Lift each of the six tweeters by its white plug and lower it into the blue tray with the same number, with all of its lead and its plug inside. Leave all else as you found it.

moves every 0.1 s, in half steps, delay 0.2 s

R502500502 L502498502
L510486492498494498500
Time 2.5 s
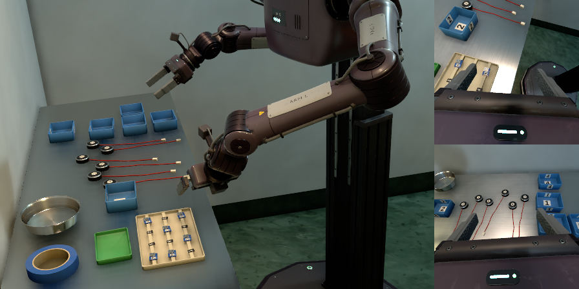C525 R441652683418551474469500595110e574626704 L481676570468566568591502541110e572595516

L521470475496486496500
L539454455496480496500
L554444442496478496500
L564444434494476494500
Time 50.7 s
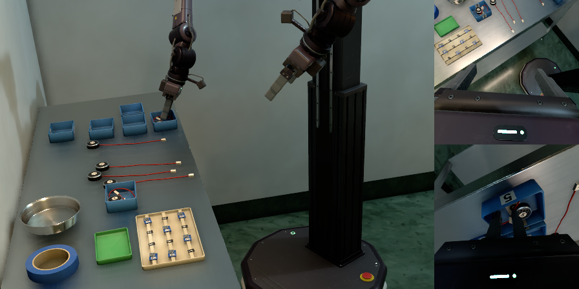C525 R443693727461592489492484402018e469569786 L530622584446579529547500588110e633538589

R510438473515458509500
R516448451523432516500
R519462429528414522500
R524478416532406526500
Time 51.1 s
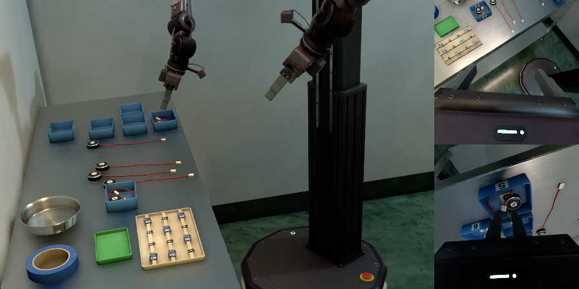C525 R444682724460591488508491401018e469562789 L530622584446579529547500588110e633538589

R524490414532402530500e486538465
R526498412534404532500e483540457
R524498414534408534500e483542451
R526498414536410535500e482540445
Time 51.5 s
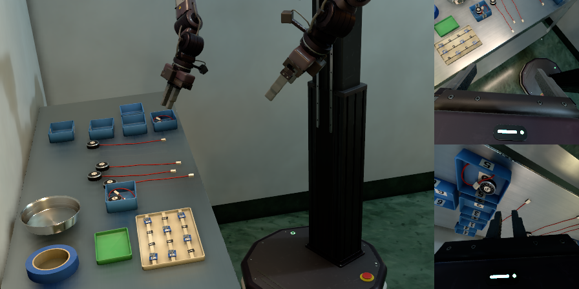C525 R448676706455587479570519431018e466567784 L530622584446579529547499588110e633538589

R526496416538416535500e478536436
R526496416538424535500e477534426
R526498416540430533500e478530418
R526498418542438531500
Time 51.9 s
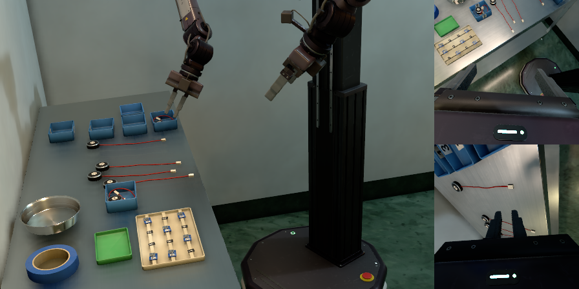C525 R453676686451582470586551497018e462576772 L530622584446579529547500588110e633538589

R526498420544444527500
R528500420546450523500
R526498420547454521500
R528498424549458518500
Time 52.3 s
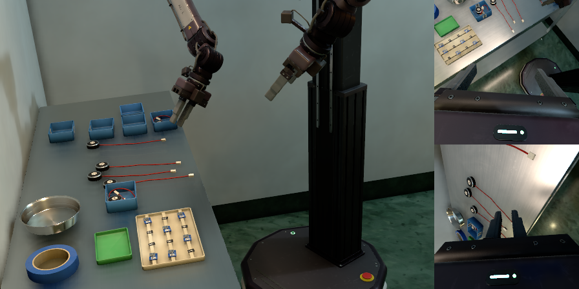C525 R459676667447580471561559553018e458582753 L530622584446579529547499588110e633538589

R526500424549462514500
R521510425549462510500
R513520429548462505500
R500534444542464503500
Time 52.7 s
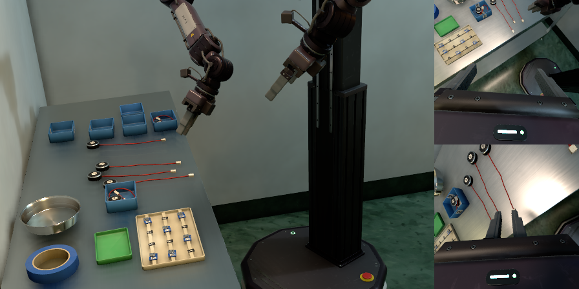C525 R464676649444581483530539587018e465593734 L530622584446579530547499588110e634538589

R489546461534466502500
R479542480524474502500
R480532495516482501500
R490518501508490501500
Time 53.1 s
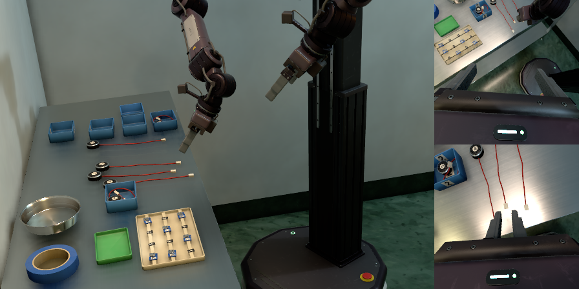C525 R464684636444583495502508600018e474597715 L530622584446579530547499588110e634538589

hold
hold
hold
R500498502
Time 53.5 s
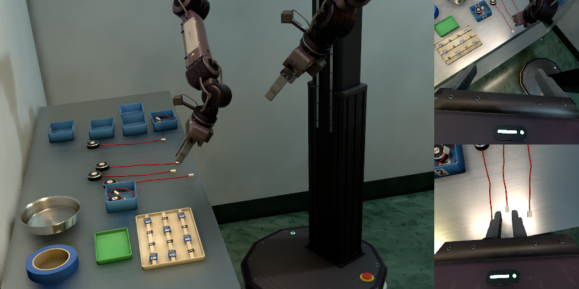C525 R461688635444583497493500600018e476596710 L530622584446579530547500588110e634538589

hold
R498498504
hold
R500498504
hold
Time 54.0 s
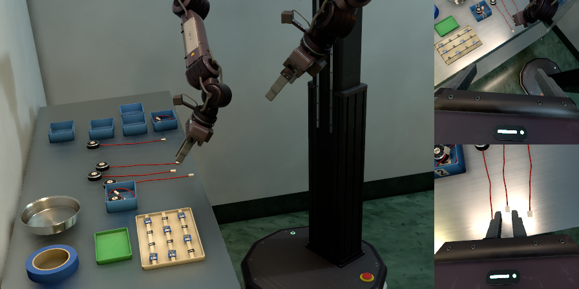C525 R461688635444583496493500600018e475596710 L530622584446579530547499588110e634538589

hold
R490510503500500502500
R478524502
R474528500
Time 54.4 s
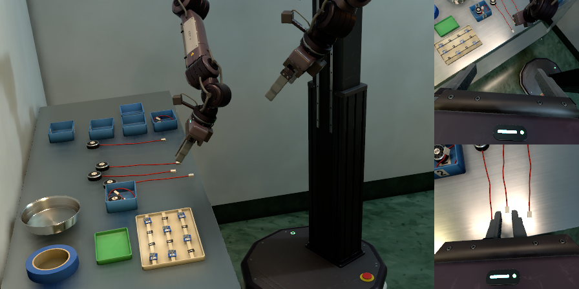C525 R461688635444583496493500600018e475596710 L530622584446579530547499588110e634538589

R476528500498502500500
R484522501
R492516503
hold
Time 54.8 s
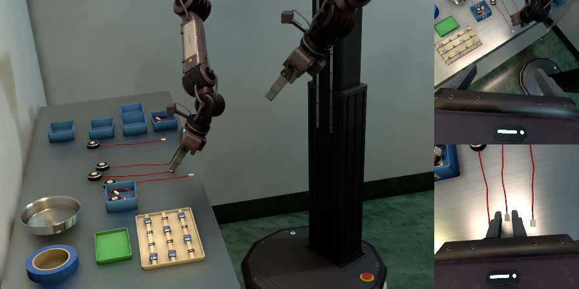C525 R456694635444582497494500600018e477596707 L530622584446579530547499588110e634538589

R500500502500500500500
hold
hold
R500498502500500500482
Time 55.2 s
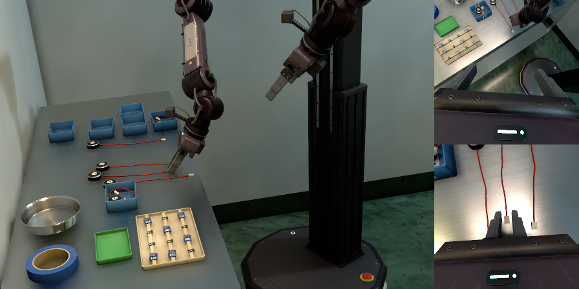C525 R455697635443582497494500600018e478596706 L530622584446579530547500588110e634538589

hold
hold
R502498504
hold
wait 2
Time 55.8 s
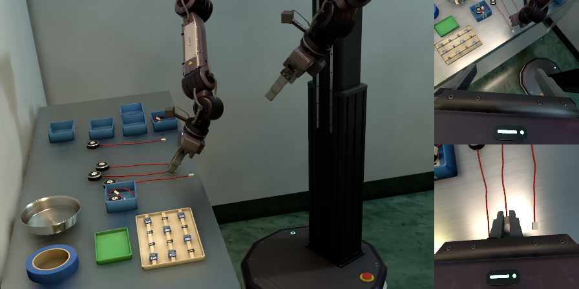C525 R455697634444582497494500600009e478596706 L530622584446579530547499588110e634538589

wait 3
R502500502
hold
hold
R496472504
R490442503
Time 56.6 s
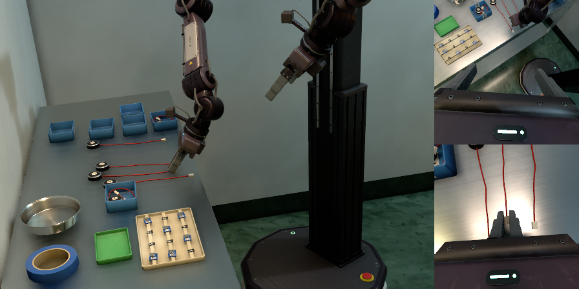C525 R455697634443582497494500600009e478596706 L530622584446579530547499588110e634538589

R470414502
R452398503500502500500
R432392501
R418396498
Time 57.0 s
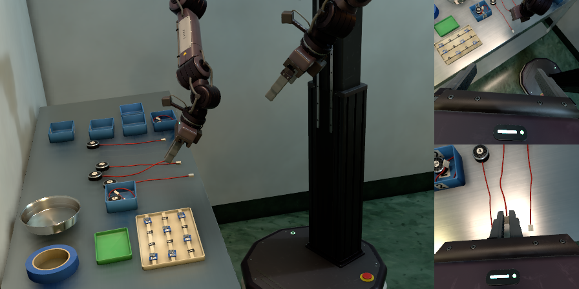C525 R452686634444582496494500600009e472594711 L530622584446579530547499588110e634538589

R404406495
R398418497
R392428498
R392436498
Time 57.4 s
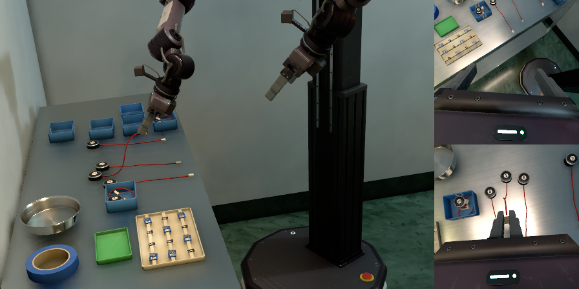C525 R434663634444583497495500600009e465589716 L530622584446579530547500588110e634538589

R400444499
R412448498
R432450499
R452450501
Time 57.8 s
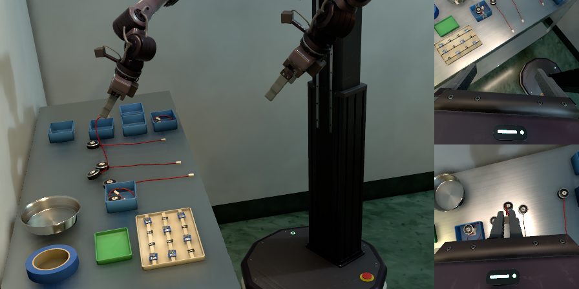C525 R411650633444583497495500600009e459581714 L530622584446579530547499588110e634538589

R466448502500502502500
R472444506
R474444522502496500500
R475446542504488500500
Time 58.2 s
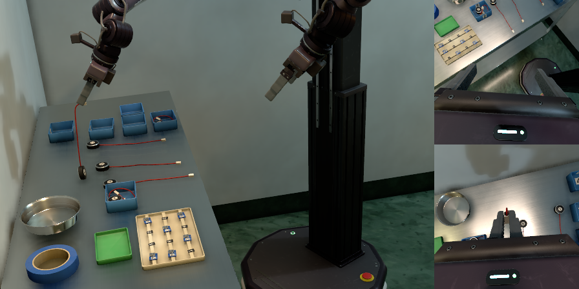C525 R398639632443582497496500600009e456574712 L530622584446579530547499588110e634537589

R484454557506480500500
R493464568510474501500
R502474580514466501500
R507482595516458501500
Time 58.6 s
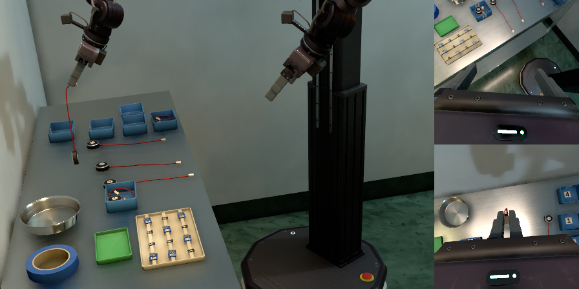C525 R393627640443582495487497599009e452571720 L530622584446579530547499588110e634537589

R510492613516452503500
R509500629518450503500
R502502635518448505500
R497502632518448505500
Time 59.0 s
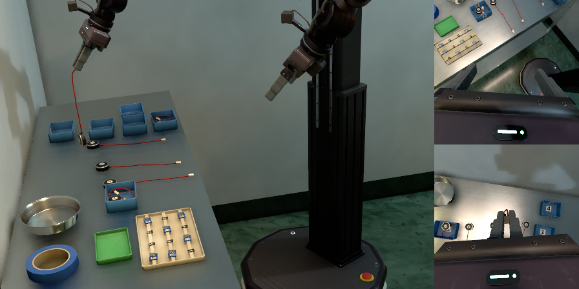C525 R394623660444582487458486589009e449569744 L530622584446579530547499588110e634537589

R496502618518448505500
R497500604516450507500
R498502586514456507500
R497506574512462507500
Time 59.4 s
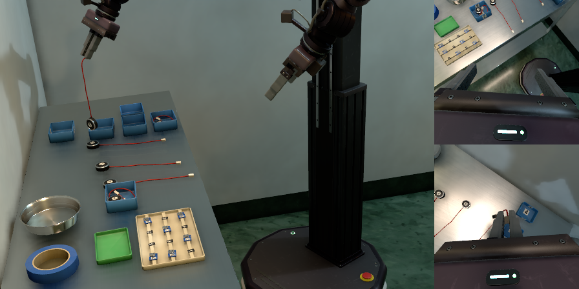C525 R394624688448582478428472564009e456558775 L530622584446579529547500588110e634538589

R498514560510468507500
R496520550508476505500
R498524534504486502500
R501522520500494502500
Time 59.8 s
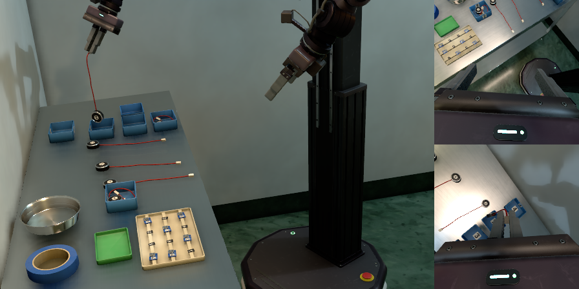C525 R394625705452582470415463537009e464548789 L530622584446579529547500588110e634538589

R503512508
hold
hold
hold
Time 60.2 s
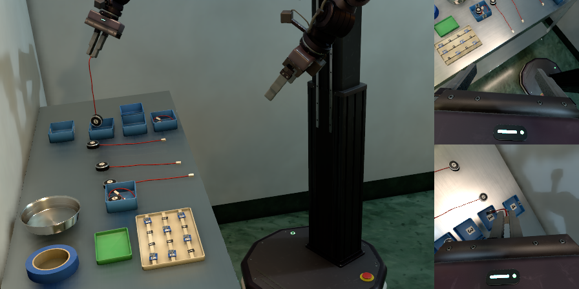C525 R393630710453582468413462530009e466546791 L530622584446579529547500588110e633538589

hold
hold
R500498498
hold
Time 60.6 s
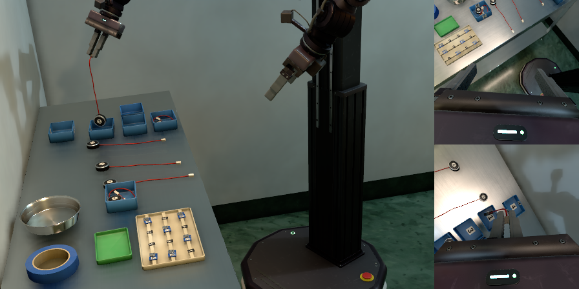C525 R393630710453582468413461530009e466546791 L530622584446579529547500588110e633538589

R502498500
hold
hold
hold
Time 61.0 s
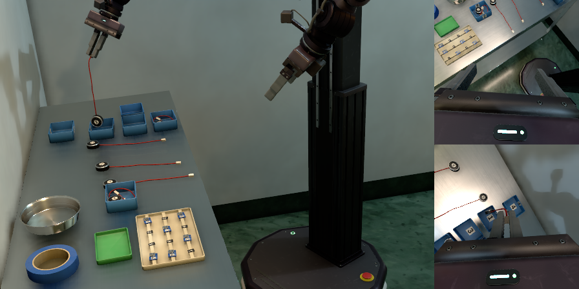C525 R393630709453582468413461530009e466546791 L530622584446579529547500588110e633538589

hold
hold
hold
R502504500
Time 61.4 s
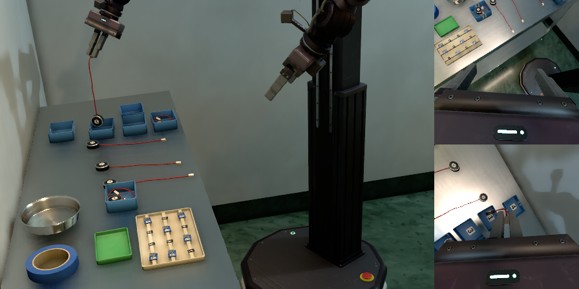C525 R393630709453582468413461530009e466546791 L530622584446579529547500588110e634538589

R504526500502500500500
R504548500502498500500
R494548502496494506500
R483538515491490513500
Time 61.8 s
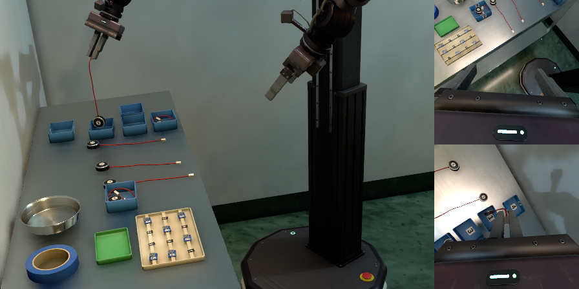C525 R393632709453582469413461530009e466547790 L530622584446579529547500588110e634538589

R478532553495490512500
R477532593500494506500
R478542615502508500500
R481554619502526494500
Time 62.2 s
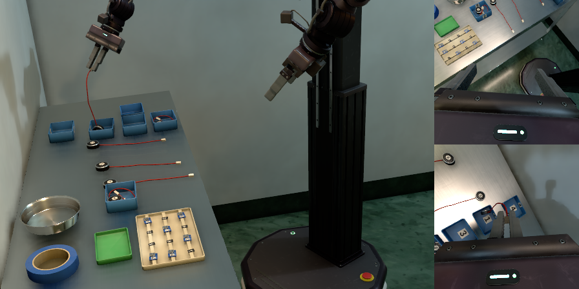C525 R390642714450578464414457526009e466549791 L530622584446579530547499588110e634538589

R490568616497544490500
R498578608493554489500
R509584595493554489500
R519576574491552489500
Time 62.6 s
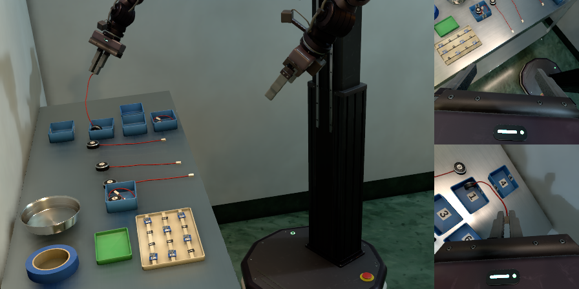C525 R386652736448580471417459537009e468547792 L530622584446579529547500588110e633538589

R538550523493544485500
R558520472495536482500
R575500437489534483500
R583494426479534488500
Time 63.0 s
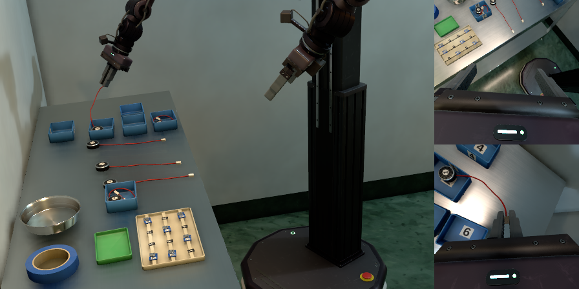C525 R390670754448584487437471572009e468553791 L530622584446579529547500588110e633538589

R580490421472538492500
R568490419466544496500
R544494417462554497500
R524500417458562497500
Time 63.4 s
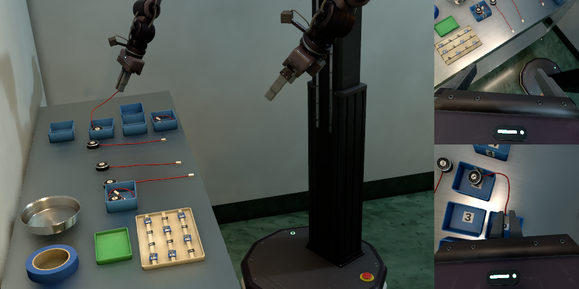C525 R405670741453588489454486587009e468553791 L530622584446579529547499588110e633538589

R506506420458564497500
R497512426460562497500e490554467
R493516431464558495500
R491520435466554494500
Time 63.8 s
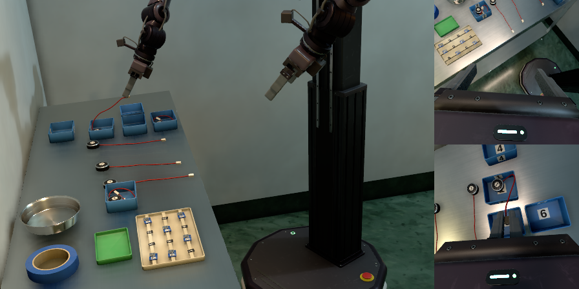C525 R413670722449585485495515599009e467561788 L530622584446579529547500588110e633538589

R492526441469550490500
R492528443469548488500
R490526447467546486500
R485522451465546485500
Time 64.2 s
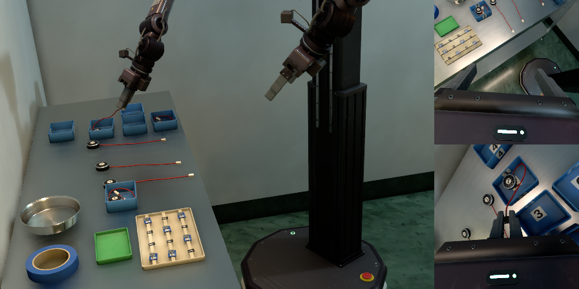C525 R410675705446583485541541581009e466573779 L530622584446579529547500588110e633538589

R475514462463548485500
R460508477459550487500
R442502492459552487500
R431498505461552487500
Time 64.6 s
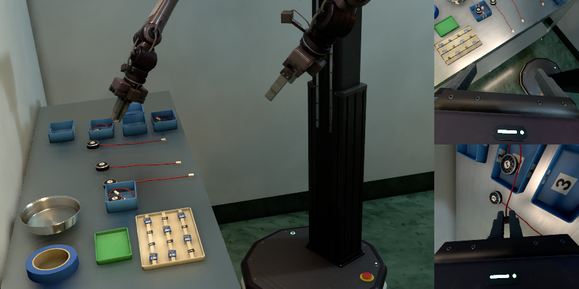C525 R406680694449584482571553547009e468584771 L530622584446579529547499588110e634538589

R425492513465554487500
R425488517469556488500
R431486517471556488500
R444486520475556488500
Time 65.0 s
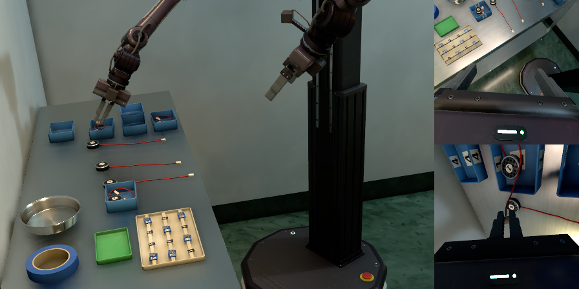C525 R391680694449583478585552498009e469589766 L530622584446579529547500588110e634538589

R462486525475558488500
R480488531471556490500
R499494536469550492500
R515500539467546490500
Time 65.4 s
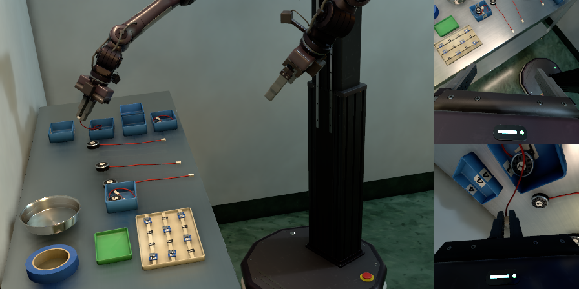C525 R379678698448583482581541457009e469592760 L530622584446579529547499588110e634538589

R527514542463546485500
R537530543461546483500e536516523
R541546537465550479500
R540554533472556474500
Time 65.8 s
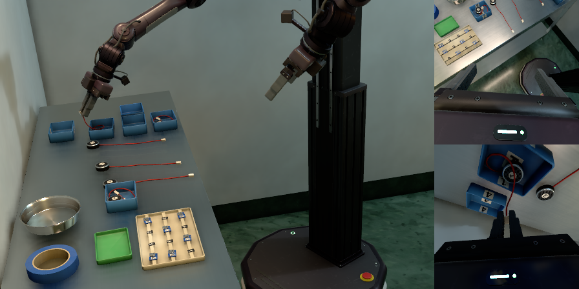C525 R380677706448583481559519422009e476596765 L530622584446579530547500588110e634538589

R538552529482556471500
R530542526492554471500
R521526522496552478500
R515512517495548486500
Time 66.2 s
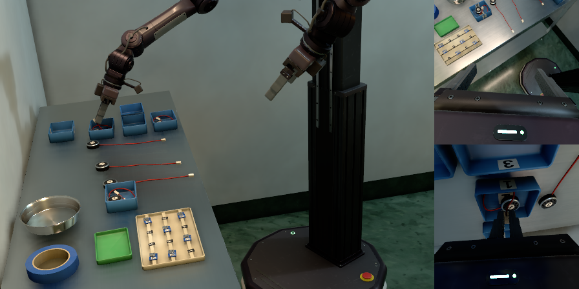C525 R389688714455587480523490403009e483601764 L530622584446579529547500588110e633538589

R509504513496530494500
hold
hold
hold
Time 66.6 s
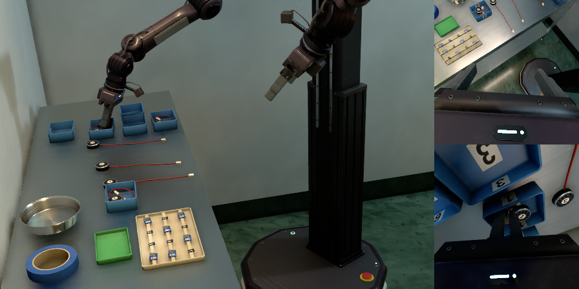C525 R393693718463592492483484403009e485604759 L530622584446579530547499588110e634538589

hold
hold
R502498500500500500510
R502498500500500500509
hold
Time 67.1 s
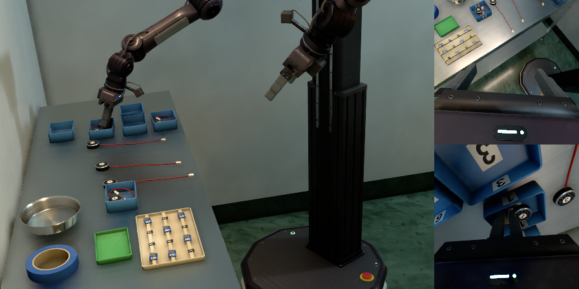C525 R393693718463592492483484403009e485604759 L530622584446579530547499588110e633538589

hold
hold
hold
hold
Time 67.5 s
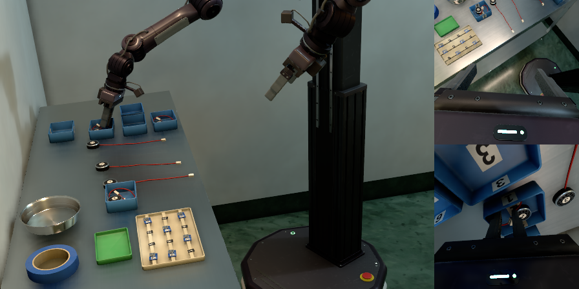C525 R393693718463592492483485403018e485604758 L530622584446579529547500588110e634538589

R502498502
hold
hold
hold
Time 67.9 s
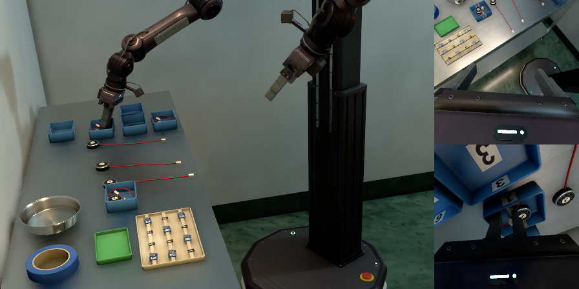C525 R393693718463592492483485403018e485604758 L530622584446579529547499588110e634538589

hold
R502476500
R504452498502498500500
R513438491508484503500
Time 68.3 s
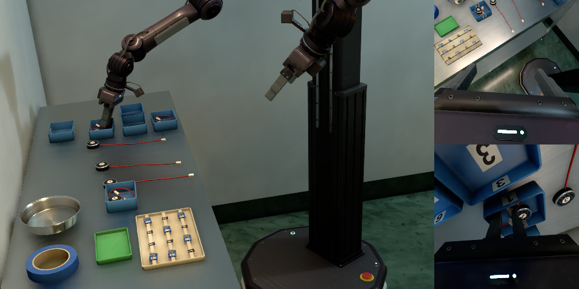C525 R393693718463593492483485403018e485604759 L530622584446579529547499588110e634538589

R530436478516464505500
R558448452524446508500
R583466428529432510500e497482536
R594484417533426510500e484478527
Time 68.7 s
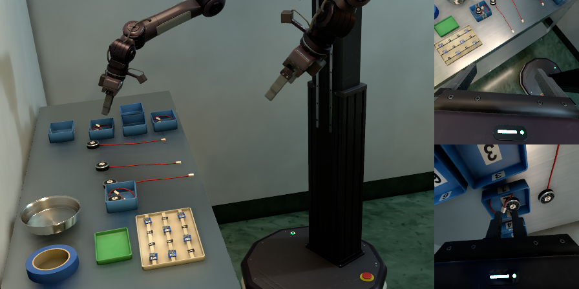C525 R397679714461592493502493400018e488603764 L530622584446579530547500588110e634538589

R594496418535426511500
R590498420535428511500
R588500426535428511500
R583498430535428509500
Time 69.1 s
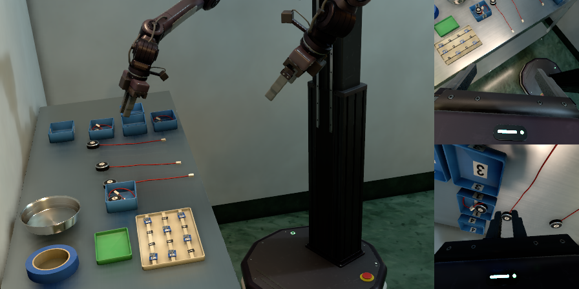C525 R417676695458591494554520418018e485599770 L530622584446579530547499588110e633538589

R579498433537428509500
R575500435537428509500
R573500437540428507500
R570500441540428507500
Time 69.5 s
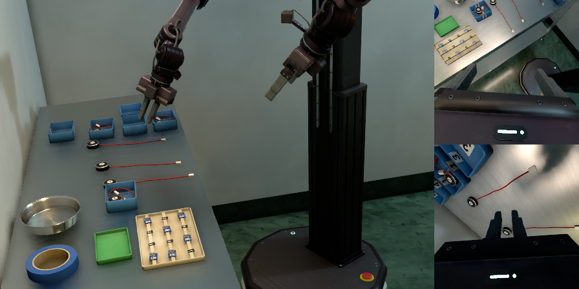C525 R435676679454589496585542468018e478596765 L530622584446579530547499588110e633538589

R566498445539430509500
R562498450542430507500
R557498454544432507500
R553500456544432507500
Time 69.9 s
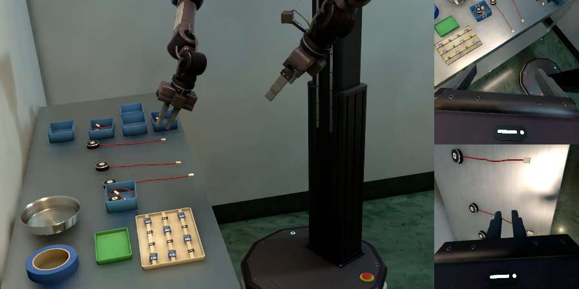C525 R450676666451587497583548530018e471597752 L530622584446579530547499588110e633538589

R549500457544432505500
R545504461544432505500
R539512463544434505500
R525530466540442503500
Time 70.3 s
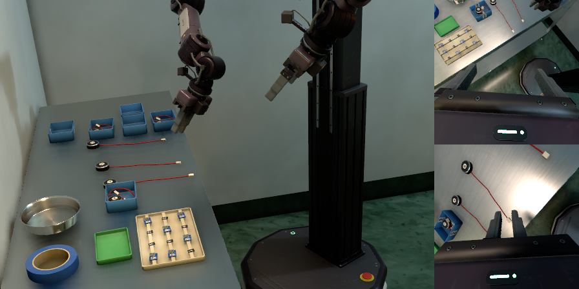C525 R461676655448585500550531581018e471599736 L530622584446579530547499588110e634538589

R512546469534452502500
R495546482524466502500
R486538495516478501500
R490520501508488499500
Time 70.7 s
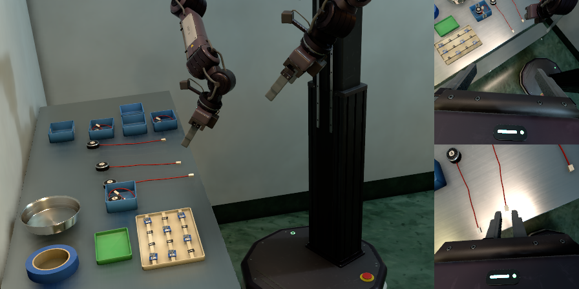C525 R466684647445584502511505599018e473598720 L530622584446579530547499588110e634538589

hold
hold
R502500504
R500502504
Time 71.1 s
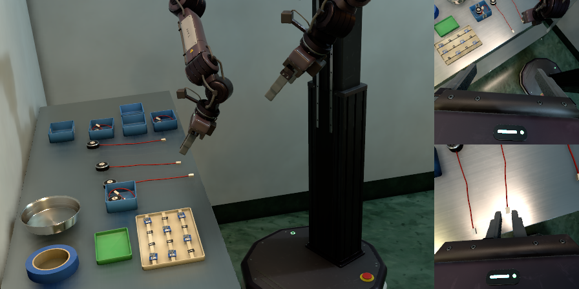C525 R464688647445584502503499600018e473596715 L530622584446579530547500588110e634538589

R490512503498498502500
R480524505498496502500
R476528504498496500500
R480528503
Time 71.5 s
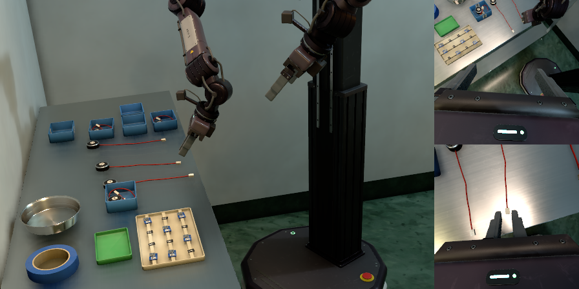C525 R462690647445583501502500600018e472595714 L530622584446579530547499588110e634538589

R488524503500498500500
R494516504
R496508502
hold
